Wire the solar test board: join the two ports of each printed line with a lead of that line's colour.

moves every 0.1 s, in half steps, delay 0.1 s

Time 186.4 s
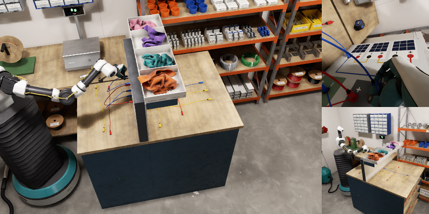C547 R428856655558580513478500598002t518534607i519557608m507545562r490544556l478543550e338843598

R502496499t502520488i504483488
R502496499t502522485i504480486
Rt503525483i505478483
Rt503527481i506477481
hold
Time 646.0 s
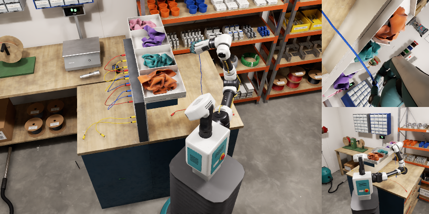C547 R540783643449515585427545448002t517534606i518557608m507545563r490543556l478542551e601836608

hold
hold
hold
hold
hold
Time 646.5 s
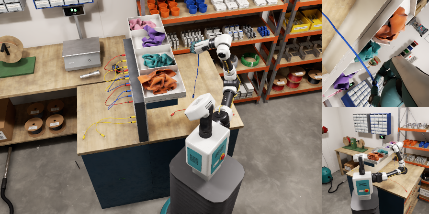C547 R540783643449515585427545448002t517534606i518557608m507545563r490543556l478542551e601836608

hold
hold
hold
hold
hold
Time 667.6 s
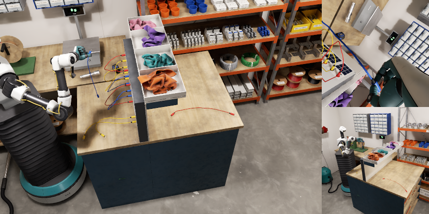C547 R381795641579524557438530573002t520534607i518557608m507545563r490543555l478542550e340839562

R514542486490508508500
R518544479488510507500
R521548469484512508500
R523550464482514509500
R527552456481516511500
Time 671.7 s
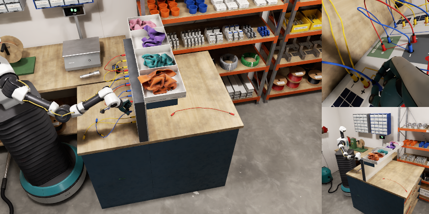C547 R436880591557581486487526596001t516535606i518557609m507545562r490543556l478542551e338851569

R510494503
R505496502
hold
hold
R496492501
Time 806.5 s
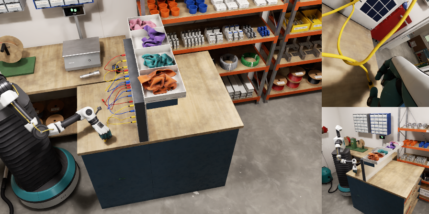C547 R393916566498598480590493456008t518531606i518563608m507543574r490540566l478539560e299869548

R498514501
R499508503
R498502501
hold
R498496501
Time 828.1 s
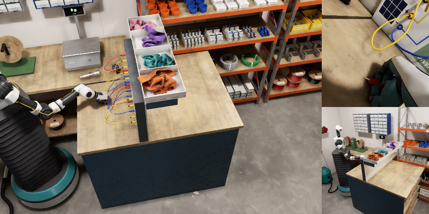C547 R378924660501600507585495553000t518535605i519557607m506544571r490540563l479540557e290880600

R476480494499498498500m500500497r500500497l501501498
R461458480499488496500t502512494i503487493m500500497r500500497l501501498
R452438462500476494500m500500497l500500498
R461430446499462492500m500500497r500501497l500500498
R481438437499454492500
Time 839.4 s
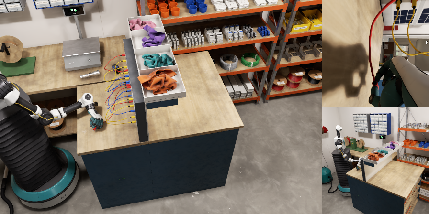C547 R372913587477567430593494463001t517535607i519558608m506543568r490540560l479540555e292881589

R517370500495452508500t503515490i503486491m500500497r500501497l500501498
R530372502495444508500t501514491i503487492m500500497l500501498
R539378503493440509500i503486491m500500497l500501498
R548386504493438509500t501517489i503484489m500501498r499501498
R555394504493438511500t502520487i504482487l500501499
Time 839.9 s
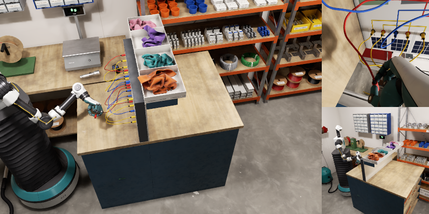C547 R381880587507563423600500509001t518534607i518558608m506543563r491541557l479541552e295880579

R559402504493438511500t502522485i504480485m500501499r499501499
R561408503493438509500t503524483i504478483m500501500r500502500
R561416503493438509500t504525482i505477482
R563420503495438508500
R560430502495438510500
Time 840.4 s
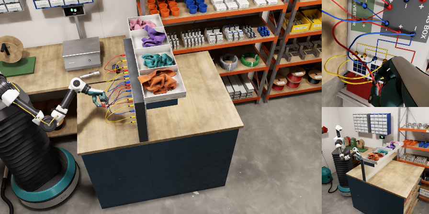C547 R399857588543560433579511560002t518535607i519558608m506545563r490543556l478542551e310867562

R559434500495440510500
R559442500495438510500
R558448502495440510500
R555456499497444510500
R551466501496448508500
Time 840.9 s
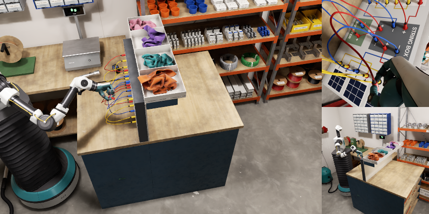C547 R415842589567562460535521591002t519534607i518557608m506545563r490543556l478542551e320842543

R546474498496452506500t502525480
R543480501496456508500
R545486501496460506500
R546488504498462505500t501524482i505478483r500500499
R538492505497472503500t500520486i504482487m500500499r500501498l500501499
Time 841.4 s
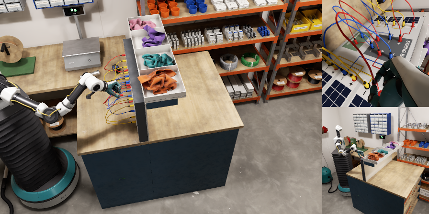C547 R429837590574566487495525597002t519535607i518558608m506545563r490543556l478542551e328835553

R524494508496482501500t499516489i503485490m500501498
R510498505498490501500t499513491i502488492
Rt500512492i502489493m500500499
Rt501511493m500499501r500500501l500499501
hold
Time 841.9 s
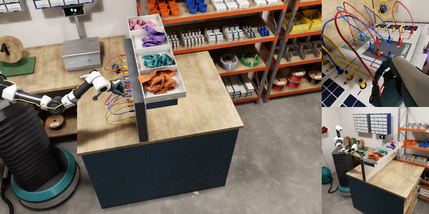C547 R434837591574567495483526595001t515535605i520558609m506546561r490544555l478543550e333830566

hold
hold
R494494502
hold
hold
Rt503510495l501500500
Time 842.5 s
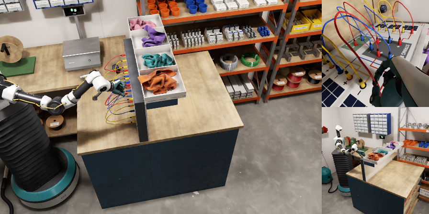C547 R434837592574567495483526595001t515535605i520558609m506545562r490544556l478542551e333830566

hold
hold
R502496499499506503500
R506496500499510504500
R509496501499512504500
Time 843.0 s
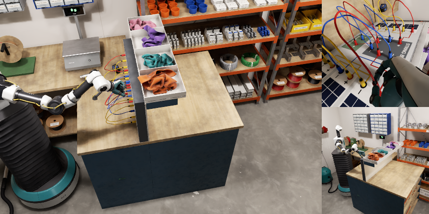C547 R435837591573568493485526595001t515535605i520558609m506545562r490544556l478542551e334830567

R509494501499510504500
R506494500499506503500
R502494499
R504496501t504510495i501488492
R507496502
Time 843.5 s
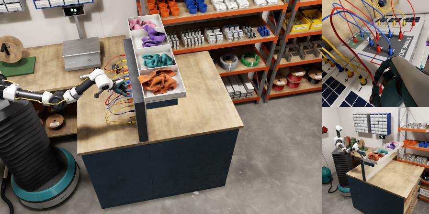C547 R437837591571570489490526596001t515535605i520558609m506545562r490544556l478542551e335826573

hold
hold
hold
hold
R489496500t504510495i495489492
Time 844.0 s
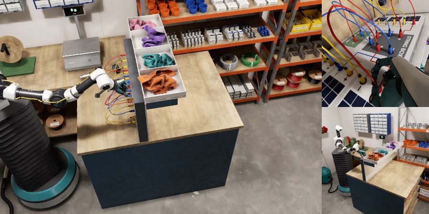C547 R439837591571570489490526596000t516536605i526556607m506545562r490544556l478542551e336824575

R482496498
R477496496
R479494495
R485496499i501489493
R492496501
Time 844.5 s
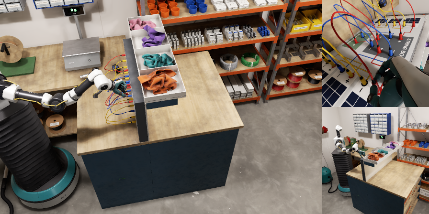C547 R435837591571570488490526596002t520534606i519557607m506545562r490544556l478542551e335828571

hold
hold
hold
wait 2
R495494498500496506500
R497494497498490511500
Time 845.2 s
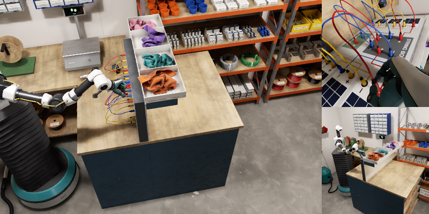C547 R435837591571570489490526596002t520534606i519557607m506545562r490544556l478542551e335828570

R497492499497488514500
R496494501497488514500
R494494502499492509500t499513493i502489493
hold
Rt499512494i502490494
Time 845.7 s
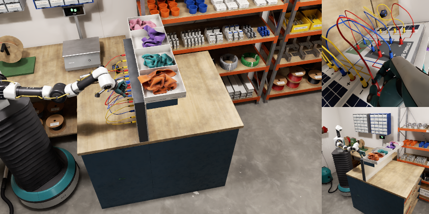C547 R436837591564577494479526594002t520534606i518557607m506545562r490544556l478542551e338815579

hold
hold
hold
R492496501
hold
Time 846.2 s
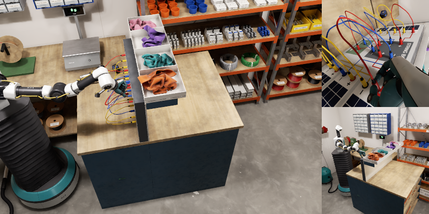C547 R435837591564577493479526594002t520534606i518557607m506545562r490544556l478542551e338815579

hold
hold
R505496496501504502500
R508496499499504504500
R497494510498500505500t499513492i502488493e500402523
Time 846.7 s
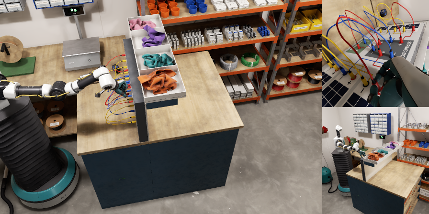C547 R437837590563578493480525595002t519534606i518557607m506545562r490544556l478542551e338813580

Rt500516490i503486491e500444511
Rt500515491
R491498499t503511495i497489493
Rt504509496i500489493
hold
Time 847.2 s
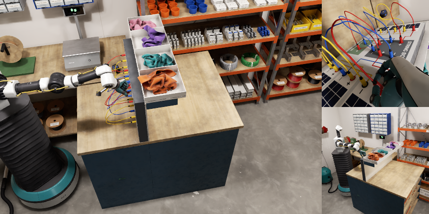C547 R437837591561579492479526594000t516536605i519557608m506545562r490544556l478542551e338800583

Rt503510495
hold
hold
hold
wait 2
R488496496500502500500e503542490
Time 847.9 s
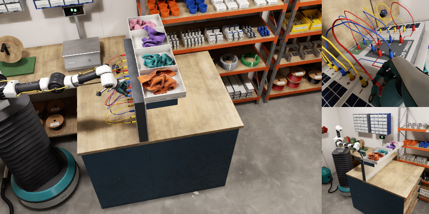C547 R437837591561579492479526594001t517535605i518557608m506545562r490544556l478542551e338800583

R477496496
R471498498t502512494i503488492
R474498499500498500500t502514493i503485491
R483494500i503486491
Rt502510495i503489493
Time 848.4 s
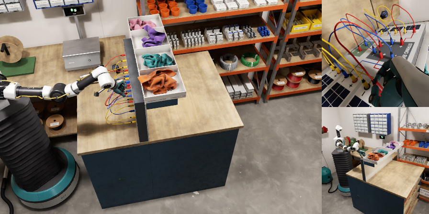C547 R434837590561579492479526594001t517535605i518557608m506545562r490544556l478542551e337816579

R492496501i502489493
hold
Rt502510496
hold
hold
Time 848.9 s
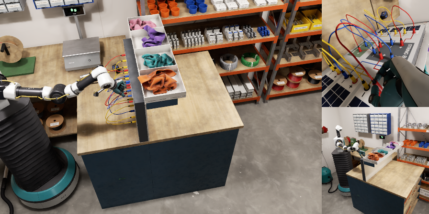C547 R433837590561579492479526594001t517535605i518557608m506545562r490544556l478542551e337817578

hold
hold
R497504503499504503500
R499510504498510507500
hold
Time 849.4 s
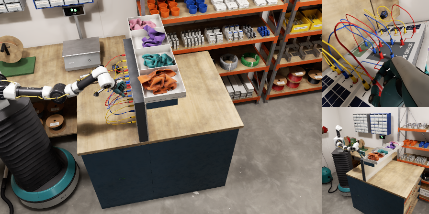C547 R433837590561579491480526594001t517535606i518557608m506545562r490544556l478542551e337817579

hold
hold
R493498498
R496498499
R504496499
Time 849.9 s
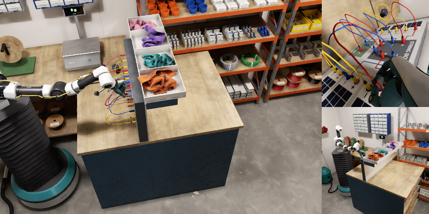C547 R434839591558581489482526595001t517535606i519557608m506545562r490544556l478542551e338815580

R506496504500498500500
R499496509500496500500t502511495e499416515
Rt502513494i503487492e501446508
hold
Rt501511495i502489493
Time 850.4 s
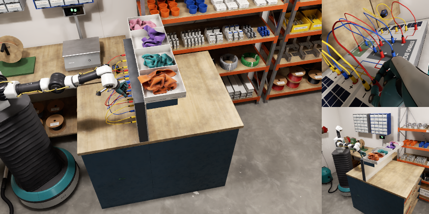C547 R436839592558581490480526594001t517535606i518557608m506545562r490544556l478542551e338801584

hold
hold
hold
hold
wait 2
R486496497500502500500e505552490
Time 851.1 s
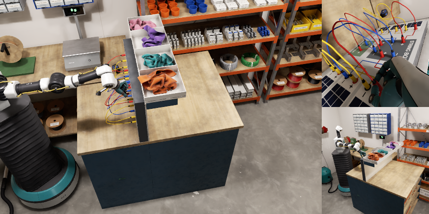C547 R436839592558581490481526595001t517535605i518557608m506545562r490544556l478542551e337801584

R478496497500500500500
R471500498t502512495i503487492
R474498499t502514493i503485490
R480496499t503517491i504483488
R487496500500500500500t502513494i503486491
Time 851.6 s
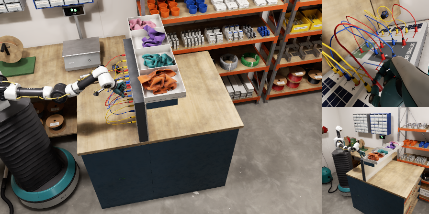C547 R432839591558581489481526594001t517535606i519557608m506545562r490544556l478542551e338818580

Rt502510495i502489492
hold
R498496501
R504496499
R510498498
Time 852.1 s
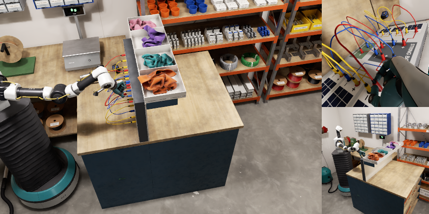C547 R432839591558581489480526594001t517535605i519557607m506545562r490544556l478542551e338818579

R515500499501502497500
R511500500t501512494i502488492
R503498501t501514493i503485490
R495496504t501512495i500488492
Rt503510496
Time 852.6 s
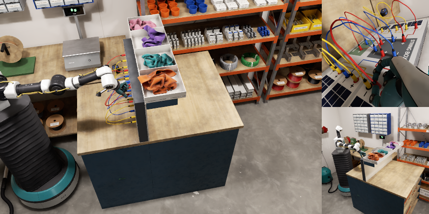C547 R436840591558580489481526595000t515536605i522557607m506545562r490544556l478542551e338804584

Rt504509496i499489493
hold
hold
hold
hold
Rt505509496i494490493
